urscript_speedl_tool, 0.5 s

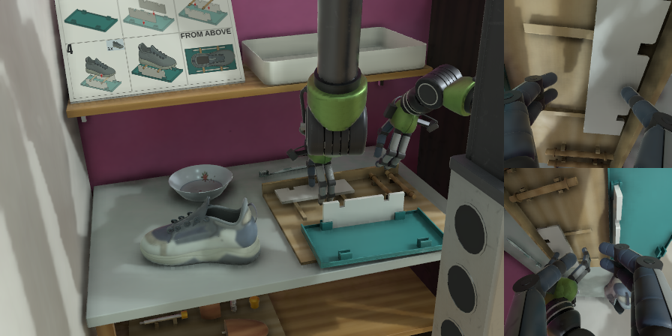R 283 538 1179, -37 92 10, 8 14 -99, 30, tips 0 -24 145, 12 23 147, -12 23 147. L 142 656 1249, 0 100 -2, -24 2 97, 84, tips 0 54 145, 12 -48 147, -12 -48 146. Base. Camera 1458, -2 42 91, 100 5 0

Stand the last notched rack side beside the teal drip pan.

speedl(in_tool([0.000, 0.000, 0.000, 0.00, 0.00, 0.00]), a=5) # right
rq_move(195) # right
set_thumb([0.000, 0.000, 0.000]) # right
set_index([0.000, 0.000, 0.000]) # right
set_middle([0.000, 0.000, 0.000]) # right
speedl(in_tool([0.001, -0.026, -0.001, 0.00, 0.00, 0.00]), a=5) # left
rq_move(119) # left
set_thumb([0.000, -0.007, 0.002]) # left
set_index([0.000, 0.000, 0.000]) # left
set_middle([0.000, 0.000, 0.000]) # left
set_base([0.000, 0.000, 0.000])
